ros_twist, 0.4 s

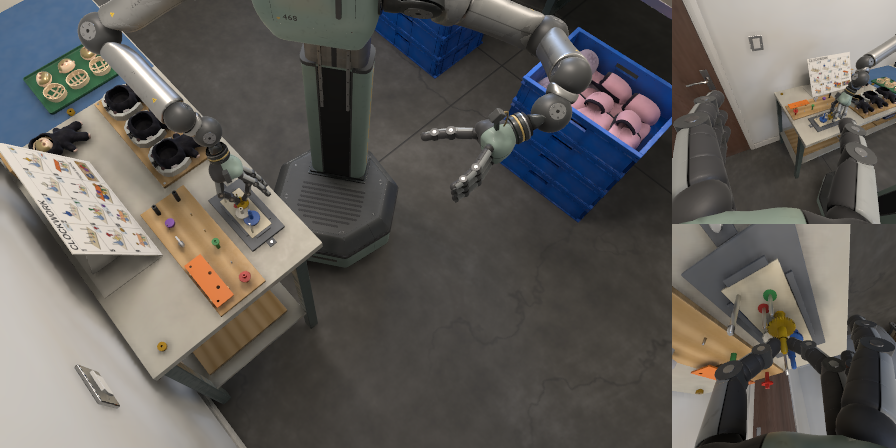R 413 -172 873, 28 29 -92, -55 83 9, 4, tips 0 -12 145, 23 77 145, 0 10 147, -23 78 145. L 438 344 1271, 52 -82 -25, -86 -51 -10, 126, tips 0 76 145, 23 -74 147, 0 -74 147, -23 -74 147. Base. Camera 1028 261 2175, -41 -10 -91, -21 98 -1

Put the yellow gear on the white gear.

right_twist: {linear: {x: 0.000, y: 0.001, z: 0.000}, angular: {x: 0.00, y: 0.00, z: 0.01}}
right_gripper: {position: 0.008}
right_thumb: {thumb_x: 0.000, thumb_y: -0.010, thumb_z: 0.002}
right_index: {index_x: 0.000, index_y: 0.000, index_z: 0.000}
right_middle: {middle_x: 0.000, middle_y: 0.012, middle_z: 0.002}
right_ring: {ring_x: 0.000, ring_y: 0.000, ring_z: 0.000}
left_twist: {linear: {x: 0.000, y: 0.000, z: 0.000}, angular: {x: 0.00, y: 0.00, z: 0.00}}
left_gripper: {position: 0.126}
left_thumb: {thumb_x: 0.000, thumb_y: 0.000, thumb_z: 0.000}
left_index: {index_x: 0.000, index_y: 0.000, index_z: 0.000}
left_middle: {middle_x: 0.000, middle_y: 0.000, middle_z: 0.000}
left_ring: {ring_x: 0.000, ring_y: 0.000, ring_z: 0.000}
cmd_vel: {linear: {x: 0.000, y: 0.000}, angular: {z: 0.000}}
